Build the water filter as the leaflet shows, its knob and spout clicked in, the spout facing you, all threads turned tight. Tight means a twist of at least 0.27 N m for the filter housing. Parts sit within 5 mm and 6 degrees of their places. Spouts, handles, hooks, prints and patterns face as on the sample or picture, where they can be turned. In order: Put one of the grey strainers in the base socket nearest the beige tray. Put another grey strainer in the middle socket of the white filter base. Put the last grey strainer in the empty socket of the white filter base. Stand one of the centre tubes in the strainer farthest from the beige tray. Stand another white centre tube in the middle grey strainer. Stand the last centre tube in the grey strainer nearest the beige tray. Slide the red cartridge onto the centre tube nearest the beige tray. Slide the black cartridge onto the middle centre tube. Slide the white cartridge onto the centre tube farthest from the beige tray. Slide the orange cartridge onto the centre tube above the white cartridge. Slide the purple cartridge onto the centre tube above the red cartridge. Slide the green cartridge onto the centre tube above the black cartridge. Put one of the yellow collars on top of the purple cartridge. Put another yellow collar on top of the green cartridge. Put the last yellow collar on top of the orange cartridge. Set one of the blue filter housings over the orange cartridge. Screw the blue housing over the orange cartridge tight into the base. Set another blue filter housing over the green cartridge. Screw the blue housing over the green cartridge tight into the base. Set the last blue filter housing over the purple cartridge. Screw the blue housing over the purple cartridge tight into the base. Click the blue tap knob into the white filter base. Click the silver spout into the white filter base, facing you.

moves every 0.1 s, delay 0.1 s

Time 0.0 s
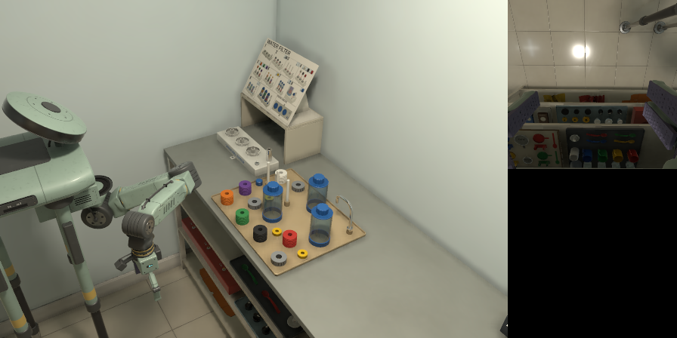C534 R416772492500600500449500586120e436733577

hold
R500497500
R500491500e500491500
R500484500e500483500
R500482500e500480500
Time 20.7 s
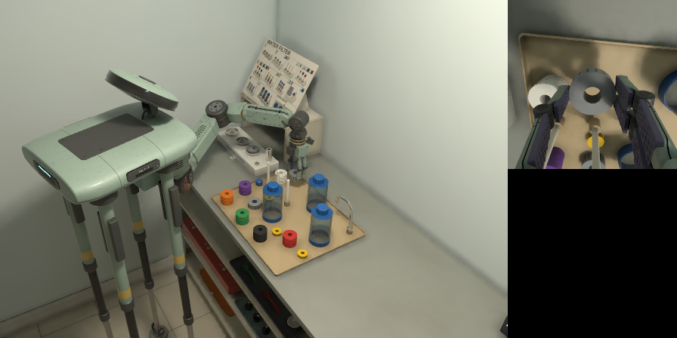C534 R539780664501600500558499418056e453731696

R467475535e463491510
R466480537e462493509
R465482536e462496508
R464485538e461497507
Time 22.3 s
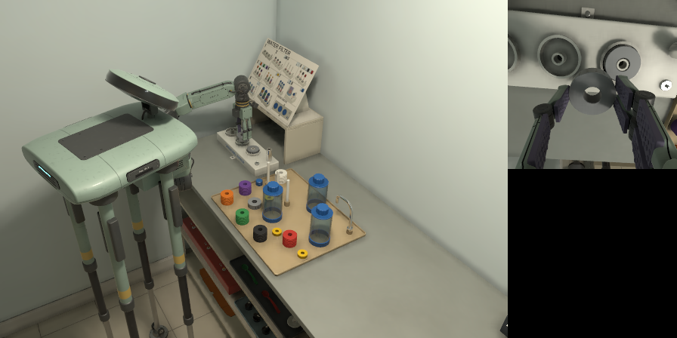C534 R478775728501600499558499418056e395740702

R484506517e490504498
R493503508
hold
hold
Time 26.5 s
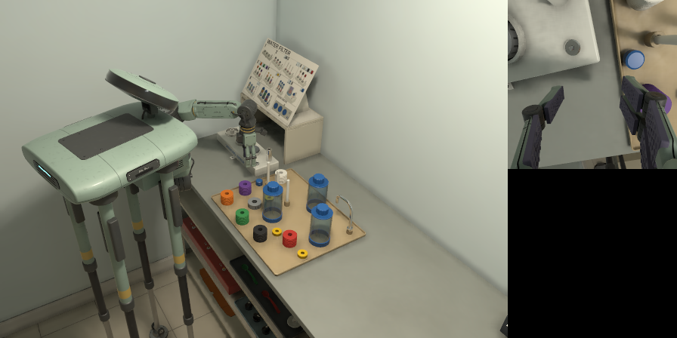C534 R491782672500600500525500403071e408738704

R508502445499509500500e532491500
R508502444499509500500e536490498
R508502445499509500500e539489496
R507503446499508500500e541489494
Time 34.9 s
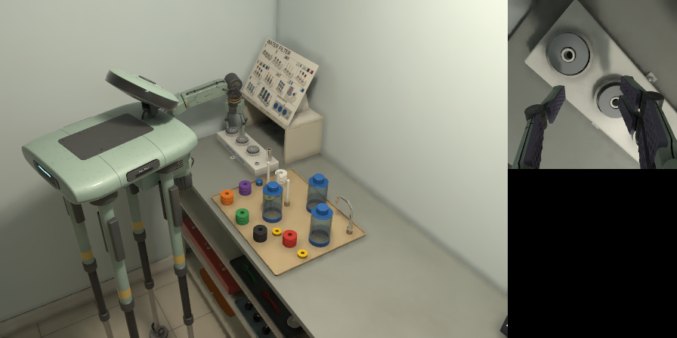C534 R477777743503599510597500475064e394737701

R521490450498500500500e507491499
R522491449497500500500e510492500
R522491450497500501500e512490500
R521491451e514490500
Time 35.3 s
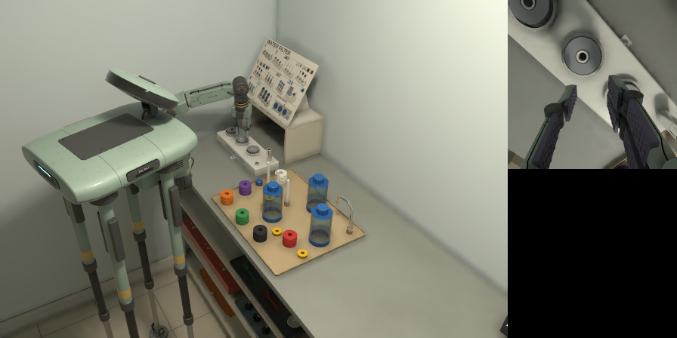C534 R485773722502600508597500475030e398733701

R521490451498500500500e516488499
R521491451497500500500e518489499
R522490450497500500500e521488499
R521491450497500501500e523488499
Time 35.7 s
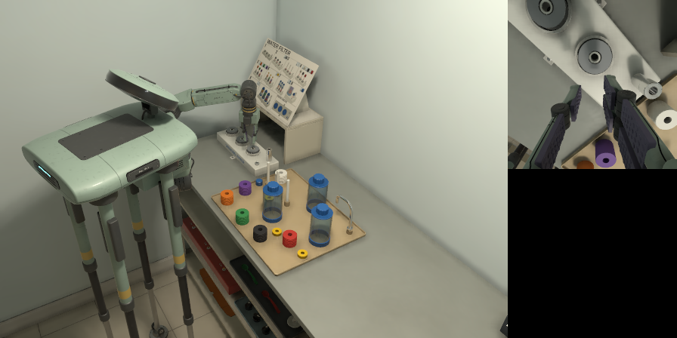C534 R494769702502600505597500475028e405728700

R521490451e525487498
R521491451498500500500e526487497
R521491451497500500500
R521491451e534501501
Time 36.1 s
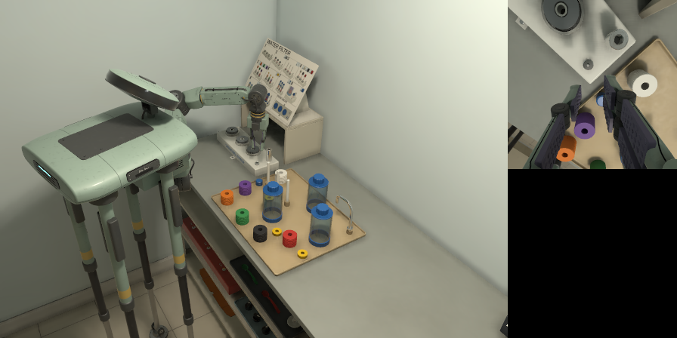C534 R503765681501600503597500475028e416722699

R520491453498500500500
R519492456498500500500
R514493467498500500500
R509495479
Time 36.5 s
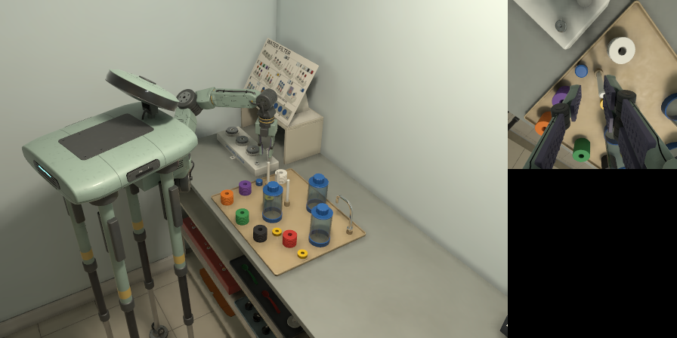C534 R510762663500600501597500475028e429721698

R505498490
hold
hold
hold
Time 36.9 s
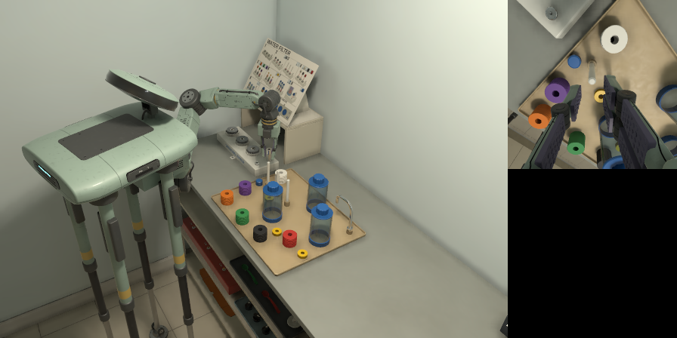C534 R512761661501600500597499475028e431721697

R500506502e499500500
R501514502e499503502
R501525502e500509505
R501534501e500514507
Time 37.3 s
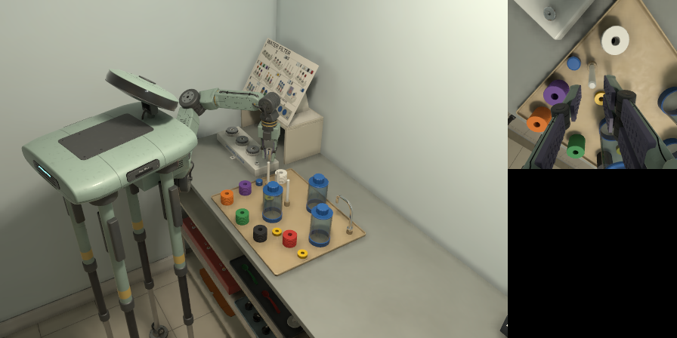C534 R512767661500600500597500475028e431722698

R500539501e500516507
R500537500e501515506
R500528500e500512505
R500519500500500500472e500508503
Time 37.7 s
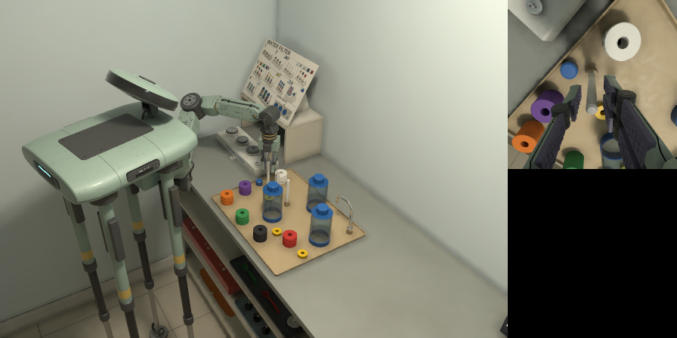C534 R512781661500600500597500475028e431729701

R499509500
R500504500
hold
hold
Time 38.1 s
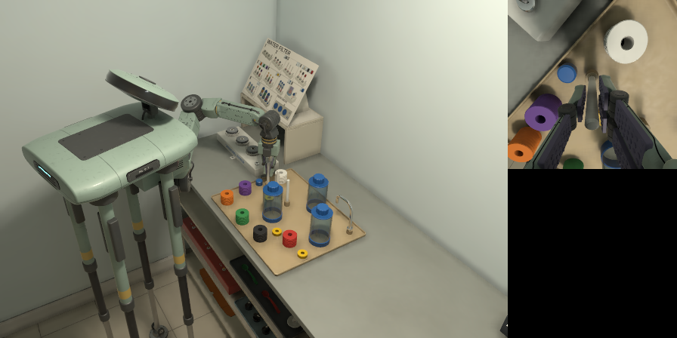C534 R512784661500600500597500475011e431730701

hold
hold
hold
R500492500
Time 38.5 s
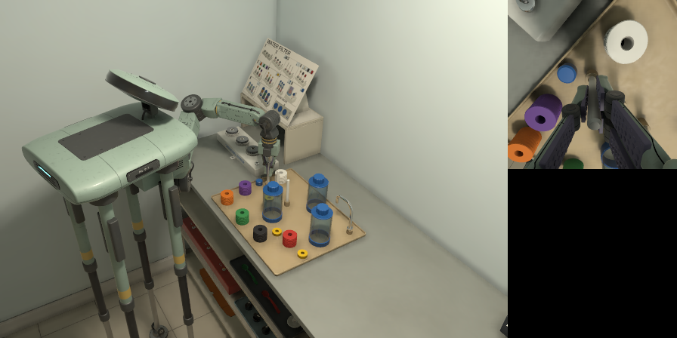C534 R512784661500600500597500475009e431730701

R500483501
R498475504
R495472510e492489497
R489474524e481492499
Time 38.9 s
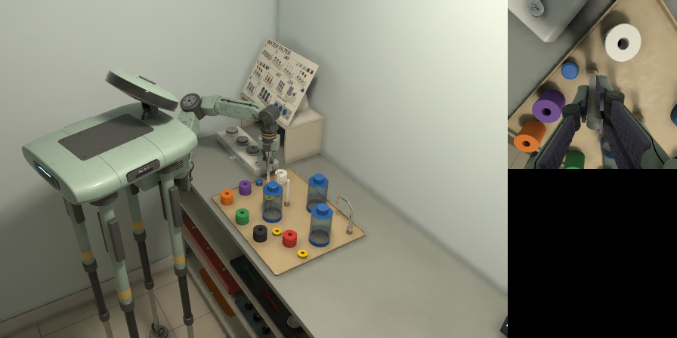C534 R511775663500600500597500475009e430727700

R483479537e473499502
R479483545e469504503
R478483547e471503502
R477482548e473504501
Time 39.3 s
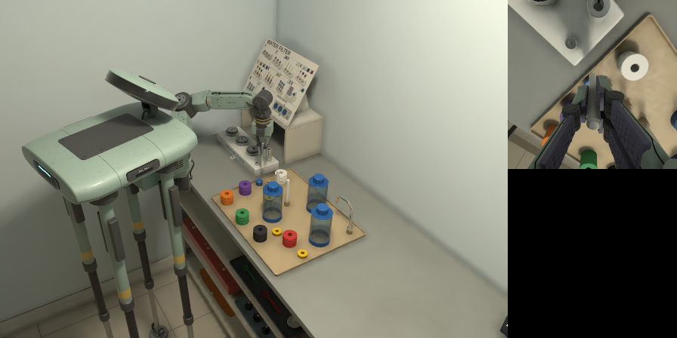C534 R502766683501600499597499475009e418727701

R477482549e476502499
R477482549e479501498
R478482549e483500498
R478482549e486499498
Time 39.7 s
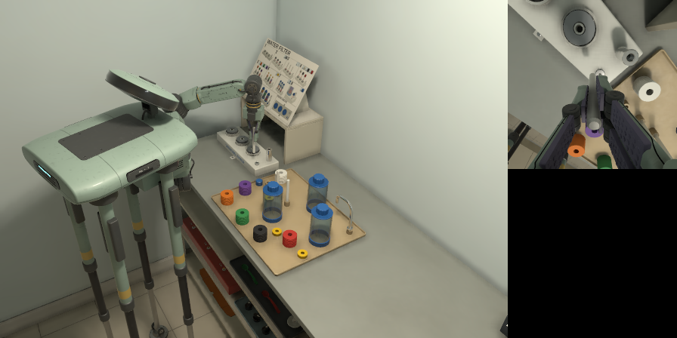C534 R494759701501600499597499475009e408728701

R478484548e489499498
R477488549e490501499
R477494549e492503500
R477502550e492503500
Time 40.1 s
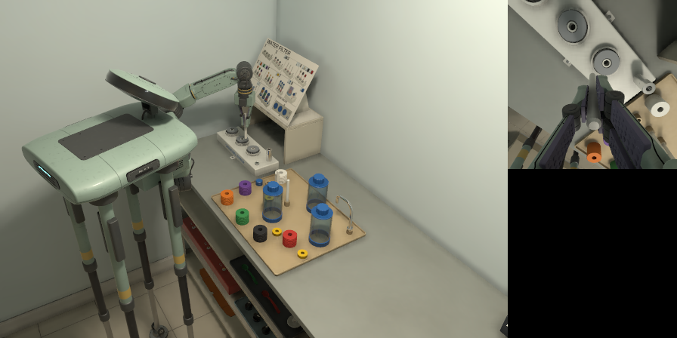C534 R484754721500600499597499475009e404729700

R478509550e491497497
R478513549e493498498
R477514549e497503501
R478515548e501508504
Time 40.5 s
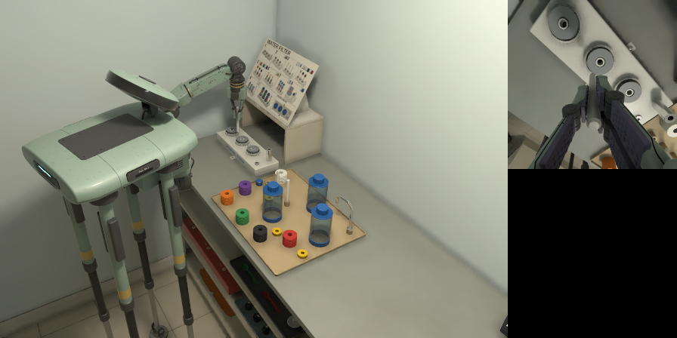C534 R474758742500600499597500475009e401729700

R480514546e504508504
R485511534
R491507522
R496504511
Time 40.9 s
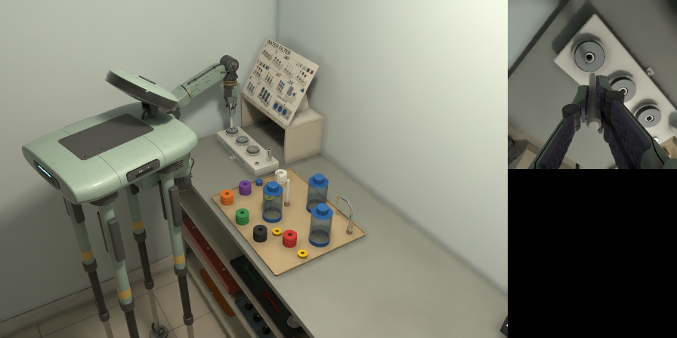C534 R467763757500600499597499475009e403732702

hold
hold
hold
R501502505
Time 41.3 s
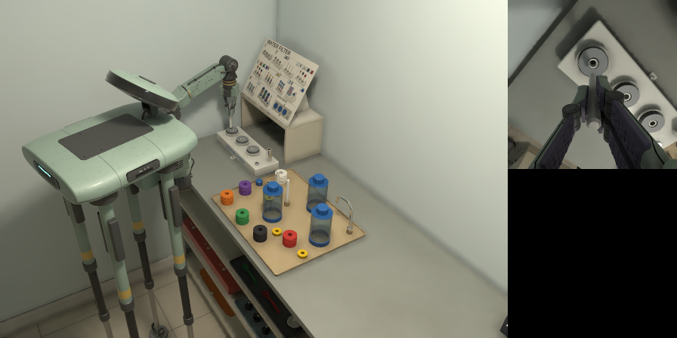C534 R467763757500600500597500475009e403733702

R503504509
R503508511500500499500
R503510509
R502511505
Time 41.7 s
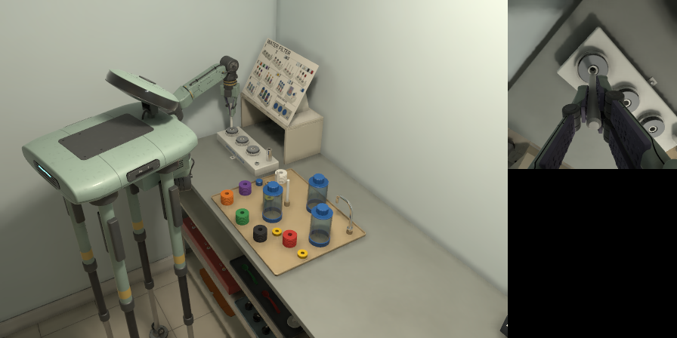C534 R468766761501600500597499475009e405735703

R501511502
R500512500
R499512500e495502500
R500513500e495503500
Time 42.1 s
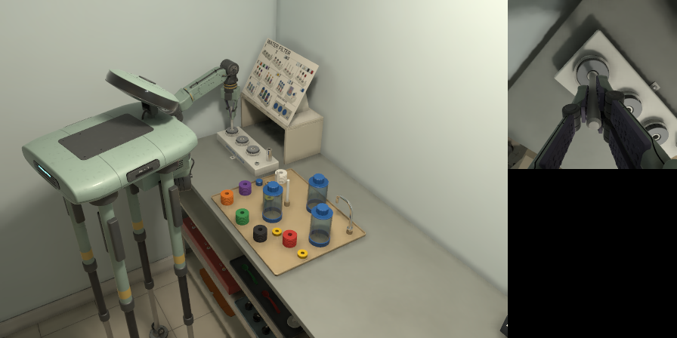C534 R468770762501600500597499475009e404737703

R500514500
R500516500
R500514501
R500510501
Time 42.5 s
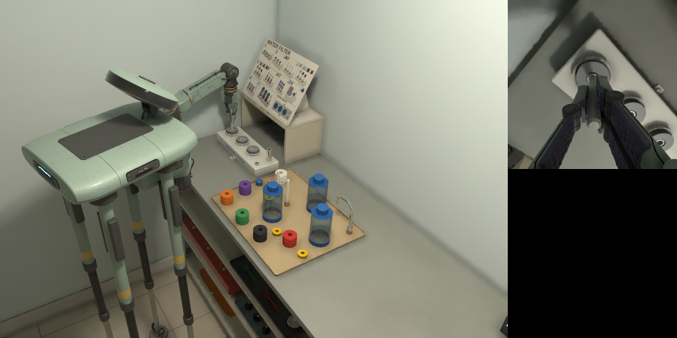C534 R468774761501600500597499475009e403738704

hold
hold
R500508501500500500519
R500509501
R500506501
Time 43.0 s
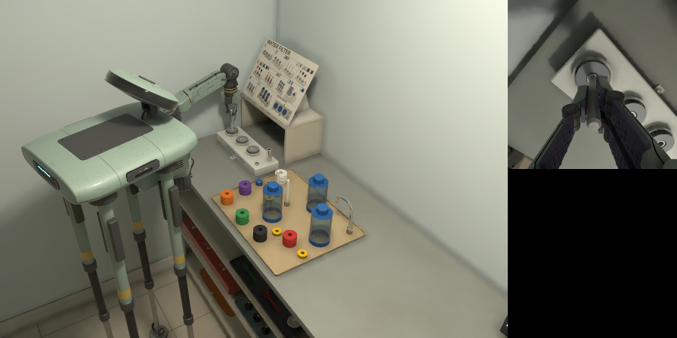C534 R468776762501600501597499475013e402739704

R500497499
R500489499
R500481500
R500466500
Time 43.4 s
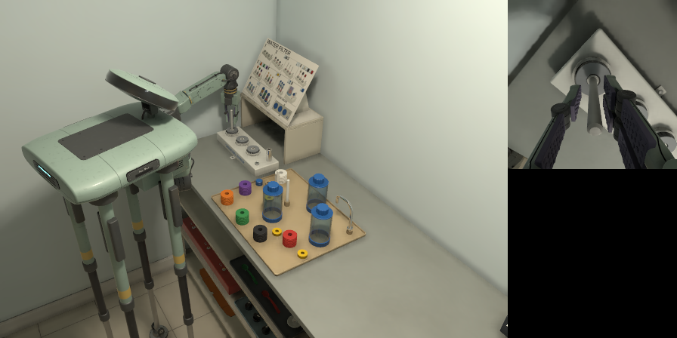C534 R468774762501600501597499475028e403738703

R501454498e516475495
R505452490e513473492
R510459479e508477492
R515476466e497487494
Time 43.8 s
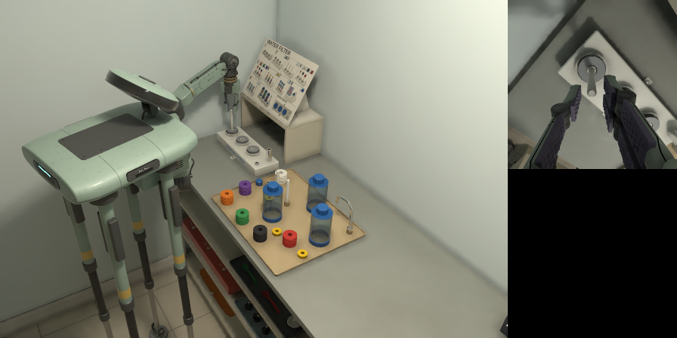C534 R469756759501600501597499475028e408728701

R520492455e490494496
R522502450e489498498
R524505447e493500499
R524505447499500500500e497499499
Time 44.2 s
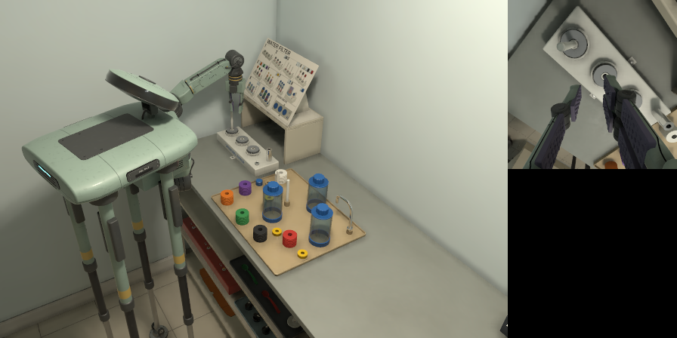C534 R478752740501600501597499475028e404726699

R523506448e501497499
R524505447e504496499
R524505446499500500500e509496500
R523505448e511495500
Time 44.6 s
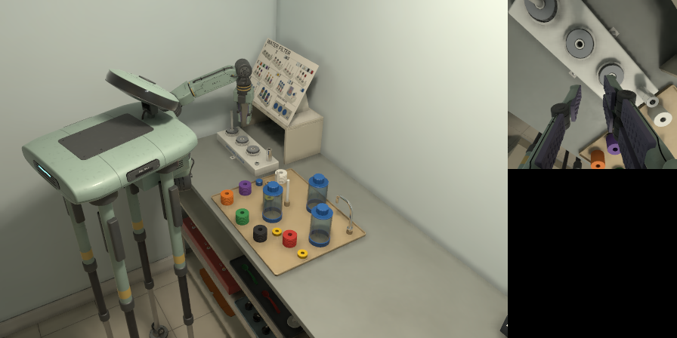C534 R488754719501600501597500475028e405725699

R524506446e514494499
R524505447499500500500e517493499
R524505448e520492498
R524505448e522491497
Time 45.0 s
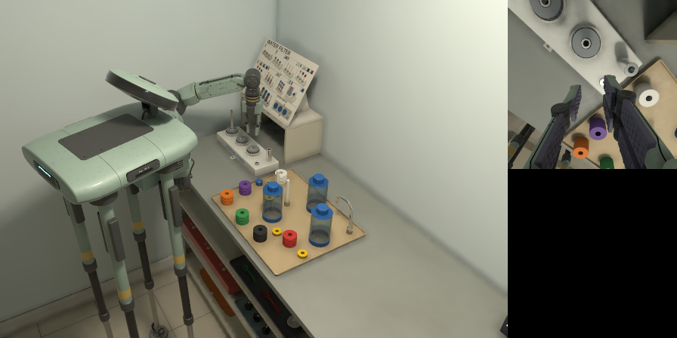C534 R498756697500600501597500475028e412721698

R523505448e528500501
R524504447499500500500e534505503
R524505448e535502500
R524505448
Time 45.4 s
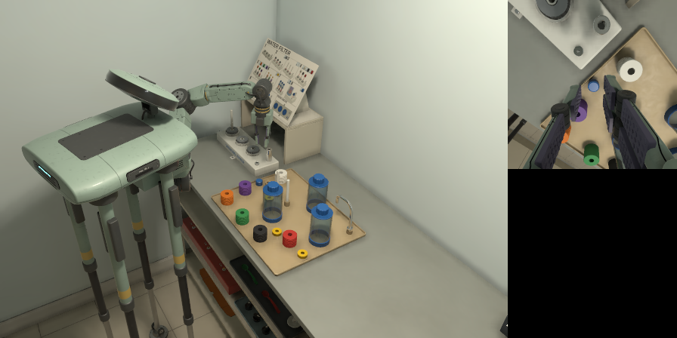C534 R507758675500600500597500475028e426721698

R523505449e541504496
R523504449e543505494
R521505453e539501491
R517503462e533502492
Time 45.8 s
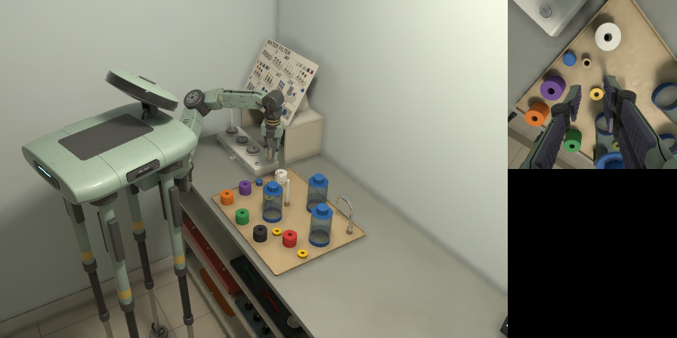C534 R517760653500600500597500475028e443721695

R511502475e525510497
R505501489e514510500
hold
hold
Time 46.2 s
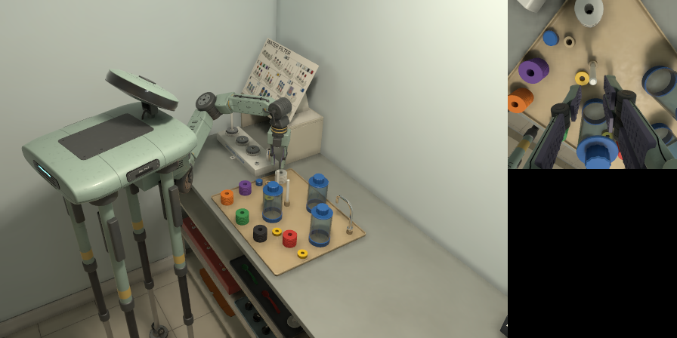C534 R521761644500600500597500475028e450724694

R500500500
R500502500
R501507501
R501513503
